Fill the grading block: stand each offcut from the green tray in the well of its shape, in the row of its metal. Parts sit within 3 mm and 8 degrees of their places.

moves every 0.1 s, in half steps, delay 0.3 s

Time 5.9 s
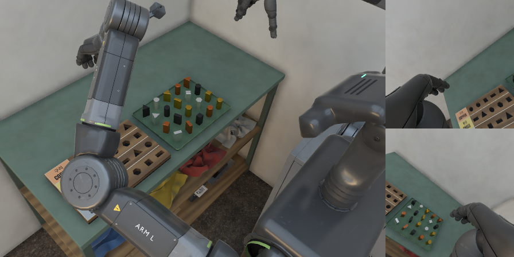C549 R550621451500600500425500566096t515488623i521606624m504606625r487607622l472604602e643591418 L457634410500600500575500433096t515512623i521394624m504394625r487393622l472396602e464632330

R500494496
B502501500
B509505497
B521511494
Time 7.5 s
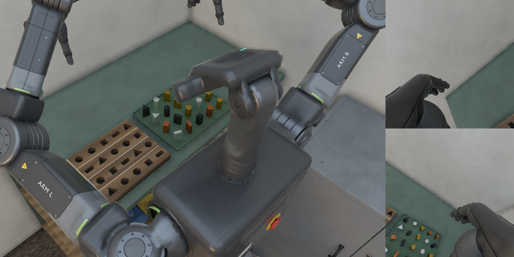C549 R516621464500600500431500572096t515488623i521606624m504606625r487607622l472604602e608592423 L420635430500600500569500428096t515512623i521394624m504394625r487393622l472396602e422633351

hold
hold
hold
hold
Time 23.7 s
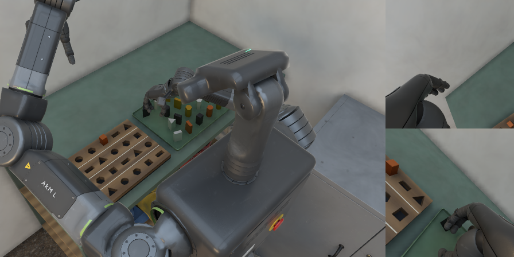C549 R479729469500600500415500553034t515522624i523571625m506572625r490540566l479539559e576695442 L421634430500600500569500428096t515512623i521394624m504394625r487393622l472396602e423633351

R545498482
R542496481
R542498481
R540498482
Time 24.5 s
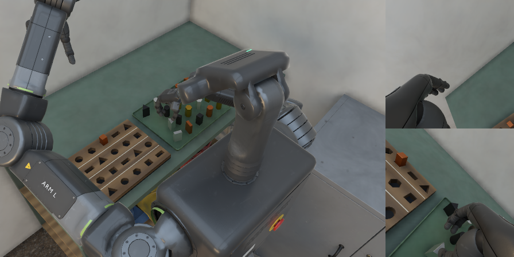C549 R493729464500600500415500553034t515522624i523571625m506572625r490540566l479539559e591692440 L421634430500600500569500428096t515512623i521394624m504394625r487393622l472396602e423633351

hold
R501498497
R501500497t500502500i500498500m501498500
R501514497t500508500i500492500m501492500
R501528497t500511500i500489500m500489500
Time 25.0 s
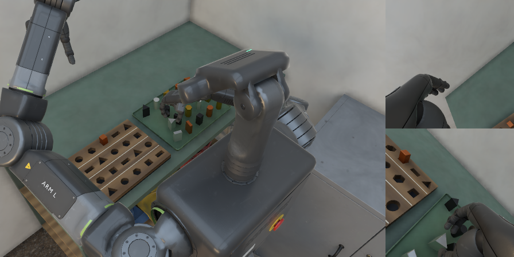C549 R495729463500600500415500553034t515522624i523571625m506572625r490540566l479539559e593691440 L421634430500600500569500428096t515512623i521394624m504394625r487393622l472396602e423633351

R501528497t500501500i500499500m500499500
R502520499t501509498i500496499m500496499r500500498l500500499
Rt502518494i499491497m500492496r500500497l501500497
R499502498t503525491i498487496m499487495r500500497
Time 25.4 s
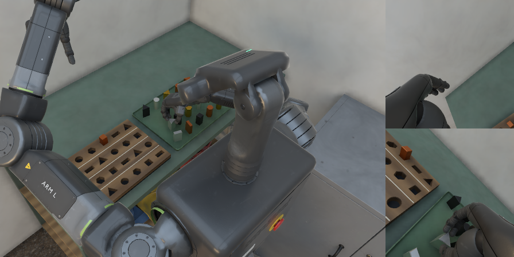C549 R495734463500600500415501553018t515530624i523563625m506563625r490540566l479539559e593692439 L421634430500600500569500428096t515512623i521394624m504394625r487393622l472396602e423633351

Rt502520492r500500497l501501497
Ri498489496r500500497
R501498497r500500497l500500498
Rt501518493i498488496r500500497l500500498
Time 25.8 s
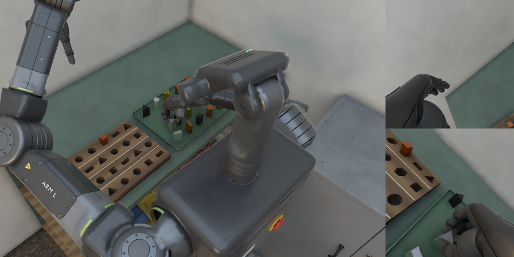C549 R495735463500600500415500553010t516536623i524562625m506561624r490540563l479539557e593693438 L421634430500600500569500428096t515512623i521394624m504394625r487393622l472396602e423633351

R501494497l500500498
R499488498r500501497l500501498
R499474498
R498458496
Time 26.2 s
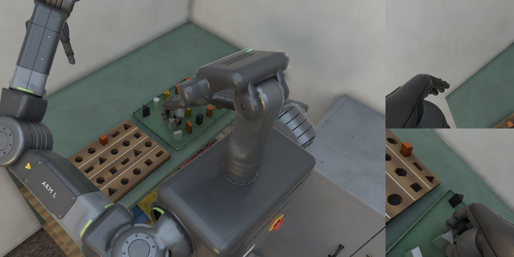C549 R495735463500600500415500553010t516536622i524562625m505561624r491540559l479540554e593693438 L421634430500600500569500428096t515512623i521394624m504394625r487393622l472396602e423633351

R494434492501502502500r499501499l500501499
R487422482500504500500
R465434457500508500500
R443458432500510500500r500502499
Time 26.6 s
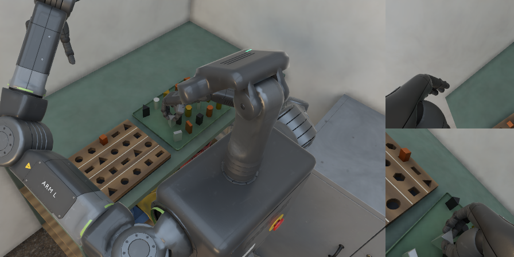C549 R495727463500600500415500553010t515536622i524562625m505561624r490541557l479541552e593691440 L421634430500600500569500428096t515512623i521394624m504394625r487393622l472396602e423633351

R430478418500510500500
R427490412500508500500
R427498412500508500500
R431502415500510500500
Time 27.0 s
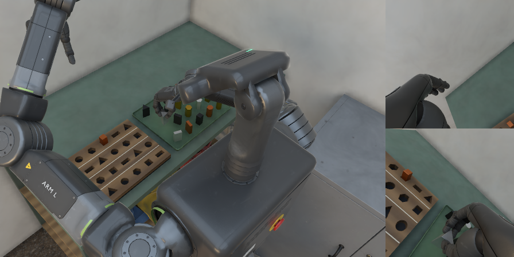C549 R485717451500600500419500559010t515536622i524562625m505561624r490543556l478541551e579695441 L421634430500600500569500428096t515512623i521394624m504394625r487393622l472396602e423633351

R441504428500510500500
R454506442500508500500
R469508461500506500500
R483508477500506500500 L501498497
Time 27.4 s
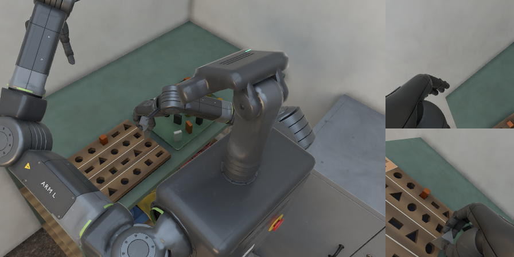C549 R470718433500600500423500564010t515536622i524562625m505561624r490543556l478541551e559702436 L421634430500600500569500428096t515512623i521394624m504394625r487393622l472396602e423633351

R495504489e490498498
hold
hold
Rt500517494
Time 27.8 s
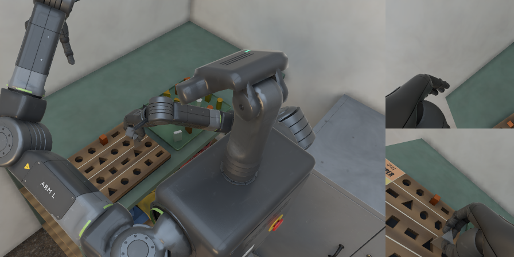C549 R466720428500600500426500567010t515536622i524562625m505561624r490543556l478541551e553704433 L421634430500600500569500428096t515512623i521394624m504394625r487393622l472396602e423633351

hold
hold
Rt501519493i498487496m500490497
R502498499
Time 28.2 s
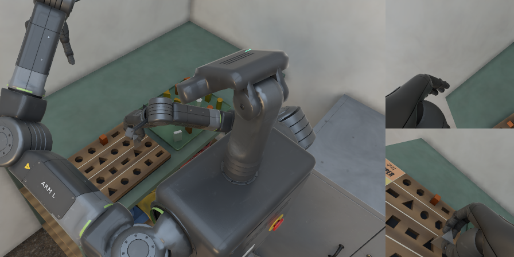C549 R466720428500600500426500567010t515536623i524561625m505561624r490543556l478541551e553703434 L421634430500600500569500428096t515512623i521394624m504394625r487393622l472396602e423633351

hold
hold
Rt502516494i498490496m501491496
Rt502514495m501492496
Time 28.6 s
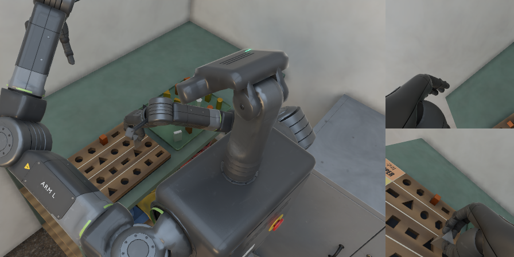C549 R466720428500600500426500567009t514536623i524560625m505560625r490543556l478541551e553703434 L421634430500600500569500428096t515512623i521394624m504394625r487393622l472396602e423633351

R500508500t501513496i498491497m501493497
R498528501500496500500t501512496i497492497
R500540500m500494497
R502540499
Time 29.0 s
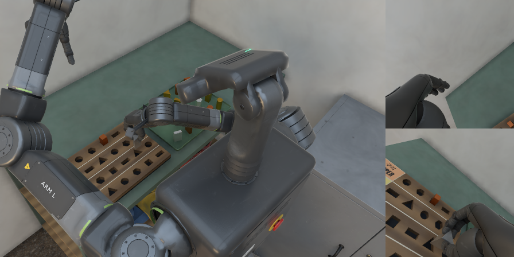C549 R466720428500600500426500567010t514535623i524559625m506560625r490543556l478541551e554704433 L421634430500600500569500428096t515512623i521394624m504394625r487393622l472396602e423633351

R501532497t502512496i498493497
R501526497
R499520498t502514495i498491497m500493497
R499520498t502515495m500492497
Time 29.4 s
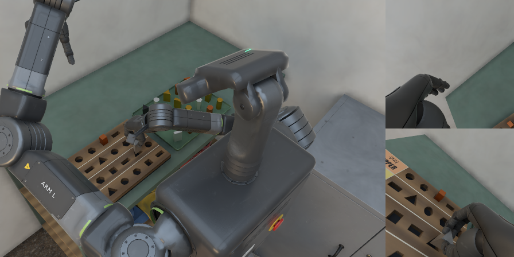C549 R466729428500600500425500566010t514535623i524560625m506561625r490543556l478541551e557706432 L421634430500600500569500428096t515512623i521394624m504394625r487393622l472396602e423633351

R501514497t502516494i498490496
R501506497m500492496
R501502497t502517494i498489496m500491496
Ri498491497
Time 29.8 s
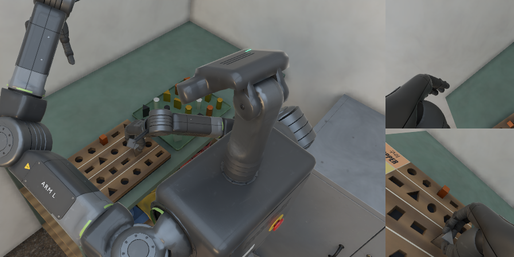C549 R466733428500600500425501566010t515535623i524560625m506560625r490543556l478541551e558707431 L421634430500600500569500428096t515512623i521394624m504394625r487393622l472396602e423633351

hold
hold
Rt501509497i499495499m500495498
R500500500t500499500i500499500m500499500
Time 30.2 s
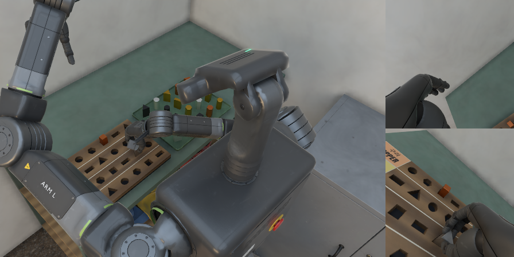C549 R466734428500600500425500566010t515536623i524560625m506560625r490543556l478541551e558707430 L421634430500600500569500428096t515512623i521394624m504394625r487393622l472396602e423633351

Ri500501500m500501500
R502498499t500499500i500502500m500502500
Rt500499500i500502500m500503500
R501496497t500498500i500502500m500503500
Rt500490500i500509500m500510500r500499504l500499502
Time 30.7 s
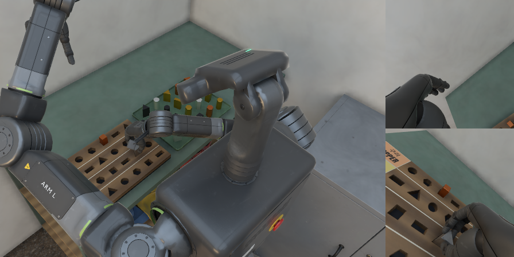C549 R466734428500600500425500566013t515534624i524562625m505561625r490543556l478541551e559707430 L421634430500600500569500428096t515512623i521394624m504394625r487393622l472396602e423633351

R499492498t500487501i499512500m501512500l500498505
R499478498i499509500m501508500r500498507
R504464500i500503500r500500504
R519454513502508499500r500500503l501500502
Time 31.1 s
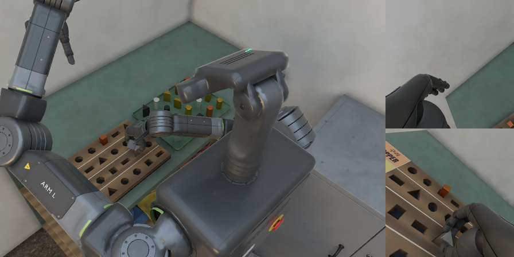C549 R466734428500600500425500566026t515528624i524568625m506569625r490542558l478541553e558707430 L421634430500600500569500428096t515512623i521394624m504394625r487393622l472396602e423633351

R540456530502518499500r500500502
R564470548500526500500l500500502e544486520
R583486561500530500500r500500502l500500502e568486520
R590496569500530500500r500499501e579486515
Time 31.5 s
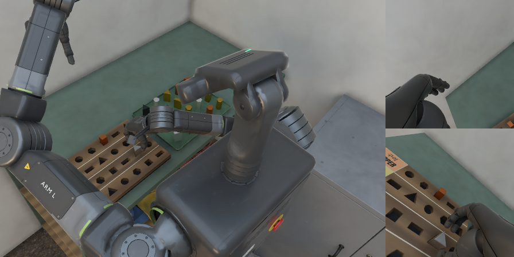C549 R468726430500600500427500569039t515520625i524574625m506574625r490542563l479539557e559705433 L421634430500600500569500428096t515512623i521394624m504394625r487393622l472396602e423633351

R589498570500530500500r500499501e579484510
R589498570500530500500e578478507
R588498568500530500500e579474504
R587498566499530498500
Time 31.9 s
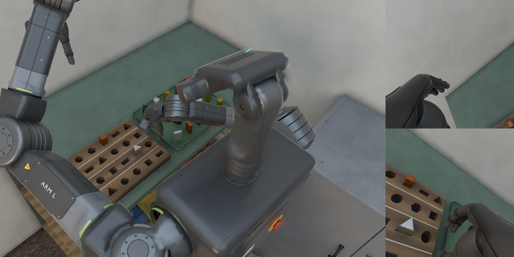C549 R485724444500600500444500583040t515519625i524574625m506574625r490541565l478539559e575702436 L421634430500600500569500428096t515512623i521394624m504394625r487393622l472396602e423633351

R585498567501530497500
R588498568502532499500
R590498567502532499500
R587502566500530500500
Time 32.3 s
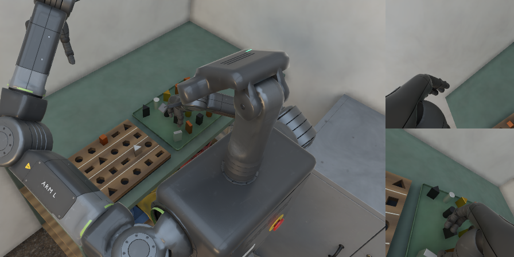C549 R501724457500600499461500592040t515519625i524574625m506574625r490540566l478539559e587698437 L421634430500600500569500428096t515512623i521394624m504394625r487393622l472396602e423633351

R584506565500530500500e556460497
R570512554502530499500
R553516540502530499500
R533518525500524500500
